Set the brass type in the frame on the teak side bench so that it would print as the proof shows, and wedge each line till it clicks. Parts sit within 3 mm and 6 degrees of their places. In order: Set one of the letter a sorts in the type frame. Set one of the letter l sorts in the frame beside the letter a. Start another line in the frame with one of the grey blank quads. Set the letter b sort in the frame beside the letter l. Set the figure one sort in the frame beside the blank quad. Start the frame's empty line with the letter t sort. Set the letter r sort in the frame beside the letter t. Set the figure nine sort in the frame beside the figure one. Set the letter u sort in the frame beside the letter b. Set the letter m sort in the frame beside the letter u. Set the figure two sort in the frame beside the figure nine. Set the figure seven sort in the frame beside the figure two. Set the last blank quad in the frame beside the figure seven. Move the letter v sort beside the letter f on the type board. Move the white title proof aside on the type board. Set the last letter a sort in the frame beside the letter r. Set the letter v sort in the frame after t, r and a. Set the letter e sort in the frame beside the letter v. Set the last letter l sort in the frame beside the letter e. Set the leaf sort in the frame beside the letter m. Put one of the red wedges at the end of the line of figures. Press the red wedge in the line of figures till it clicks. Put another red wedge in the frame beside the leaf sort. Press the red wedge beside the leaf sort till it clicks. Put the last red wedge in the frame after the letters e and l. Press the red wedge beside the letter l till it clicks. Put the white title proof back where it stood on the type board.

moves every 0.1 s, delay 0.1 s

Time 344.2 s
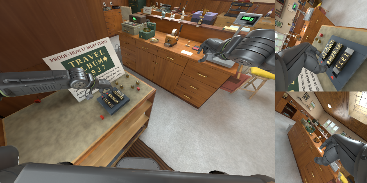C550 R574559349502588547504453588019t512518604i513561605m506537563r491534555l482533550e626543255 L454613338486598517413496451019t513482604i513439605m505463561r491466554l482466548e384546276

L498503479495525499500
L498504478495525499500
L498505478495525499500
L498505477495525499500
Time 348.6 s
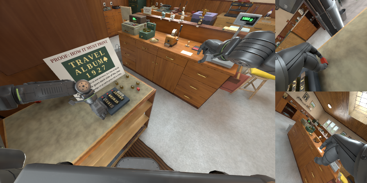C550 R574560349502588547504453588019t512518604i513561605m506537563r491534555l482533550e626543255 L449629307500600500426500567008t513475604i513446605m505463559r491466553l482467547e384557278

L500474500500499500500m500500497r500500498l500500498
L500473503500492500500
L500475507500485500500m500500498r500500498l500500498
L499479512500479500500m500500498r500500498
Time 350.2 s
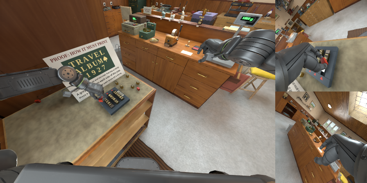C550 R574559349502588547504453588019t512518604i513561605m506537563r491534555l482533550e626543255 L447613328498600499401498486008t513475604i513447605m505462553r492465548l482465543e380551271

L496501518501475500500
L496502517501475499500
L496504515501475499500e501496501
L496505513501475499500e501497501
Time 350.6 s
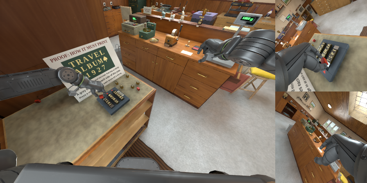C550 R574559349502588547504453588019t512518604i513561605m506537563r491534555l482533550e626543255 L446614334498600499409498459008t513475604i513447605m505462553r492465548l482465543e380550271

L496507512501475499500e500500500
L496510509501475499500e499504499
L497513506500477499500
L498510503500483500500
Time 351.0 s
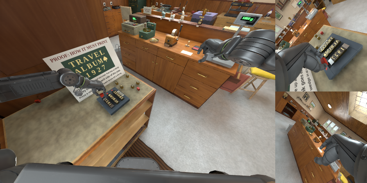C550 R574559349502588547504453588019t512518604i513561605m506537563r491534555l482533550e626543255 L445617338499600499424499436008t513475604i513447605m505462553r492465548l482465543e380551271

L499506501
hold
L500500499501499500500
hold
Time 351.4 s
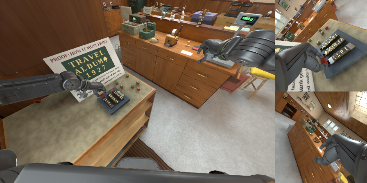C550 R574559349502588547504453588019t512518604i513561605m506537563r491534555l482533550e626543255 L445619339500600499431499427008t513475604i513447605m505462553r492465548l482465543e380551271

hold
hold
L501506498497501503500
L502512498494501505500
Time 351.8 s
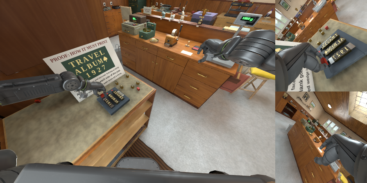C550 R574559349502588547504453588019t512518604i513561605m506537563r491534555l482533550e626543255 L445619339499600499431499427008t513475604i513447605m505462553r492465548l482465543e380551271

L502514498
L501511499
L501506500500500500500
L501503500502500499500
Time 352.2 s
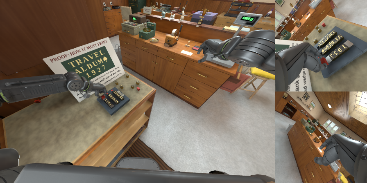C550 R574559349502588547504453588019t512518604i513561605m506537563r491534555l482533550e626543254 L445623339495600495431493428008t513475604i513447605m505462553r492465548l482465543e382551274

L500504499504500496500
L498506497506500495500
L498506497
L498504497503500497500e497510495
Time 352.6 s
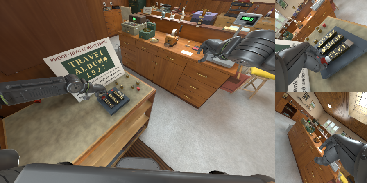C550 R574559349502588547504453588019t512518604i513561605m506537563r491534555l482533550e626543255 L445625339500600500431499428008t513476604i513447605m505462553r492465548l482465543e381553272

L499502498
hold
L500500499
hold
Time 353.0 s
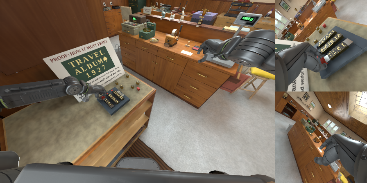C550 R574559349502588547504453588019t512518604i513561605m506537563r491534555l482533550e626543255 L445626339501600500431501428008t513475604i513446605m505462553r492465548l482465543e380555271

hold
Lt501493498i501507498
Lt501500500i500501500
Lt500501500i500499500
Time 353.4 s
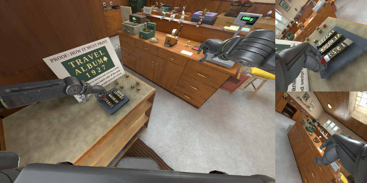C550 R574559349502588547504453588019t512518604i513561605m506537563r491534555l482533550e626543255 L445626339501600500431501428009t513476604i513445605m505462553r492465548l482465543e380555271

Lt500502500i500499500
Lt500502500i500498500
Lt500502500i500498500
hold
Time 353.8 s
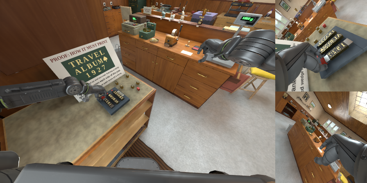C550 R574559349502588547504453588019t512518604i513561605m506537563r491534555l482533550e626543255 L445626339501600500431501428013t513478604i513443605m505462553r492465548l482465543e380555271

Lt500502500m500501504r500501503l500501502
Li500499500m500502506l501502503
Li500499500m500501506l500501504
L500496499m500502503r500499504
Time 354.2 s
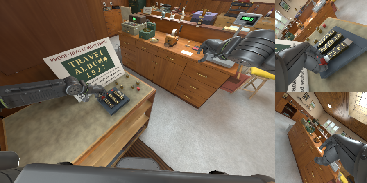C550 R574559349502588547504453588019t512518604i513561605m506537563r491534555l482533550e626543255 L445626339501600500431501428014t513480604i513441605m505464558r492466551l482467546e380555271

L500489500m500500503l500500503
L500486500t500495500i500505500m500499503r500500504l501500503
hold
Li500505500m500499502
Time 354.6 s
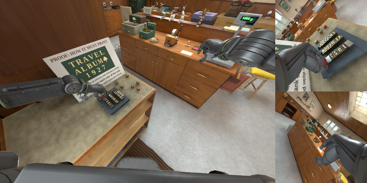C550 R574559349502588547504453588019t512518604i513561605m506537563r491534555l482533550e626543255 L445623339501600500431501428010t513477604i513444605m505464561r492466555l482467550e380554271

L500497499t500496500i501505500
Li501505500
Lt500497500i501505500
Lt500496500i500504500
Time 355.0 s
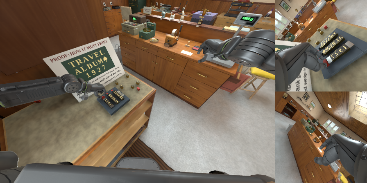C550 R574559349502588547504453588019t512518604i513561605m506537563r491534555l482533550e626543255 L445622339501600500431501428004t513473604i514450605m505463562r492466555l482467550e380554270

hold
Lt500497499i500504499
Lt501486495i503515494m500500498r500500498l500500498
L500502499t500498499i501503499m499500500r500501500l500501500
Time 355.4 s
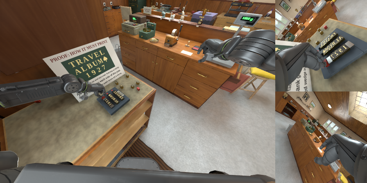C550 R574559349502588547504453588019t512518604i513561605m506537563r491534555l482533550e626543255 L445622339501600500431501428000t513467603i515457604m505463562r492466555l482467550e380554270

L500505499t500491497i501509496m500500498r500500499l500500499
L500509499t500499500i499501500m500500497r500500497l500500498
L500511499t500500501i499500500r500500497
L500510499m500500497
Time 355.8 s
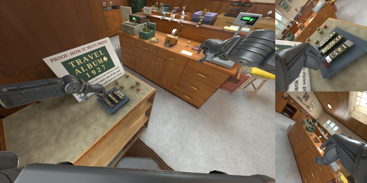C550 R574559349502588547504453588019t512518604i513561605m506537563r491534555l482533550e626543255 L445624339501600501431501428000t513467603i514458604m505463559r492466552l482467548e380554271

L499510499t501493498i501506498r500499498l500499498
L499506500t501487495i502511495m500500497r500499498
L499500500t501489496i502510496r500500498l501499498
L499493500t501491497i502508497m500500498r500500498l500499498
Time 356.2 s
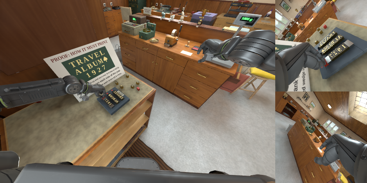C550 R574559349502588547504453588019t512518604i513561605m506537563r491534555l482533550e626543256 L445624340501600501431501428000t513466603i514458604m505463556r492466550l482466546e380555272

L499485500t501494498i501505498m500500498r500500498
L500482499t501495498i500504498m500500498l500500498
Lt500503501i498495501m500500505r500500504l500501504
hold
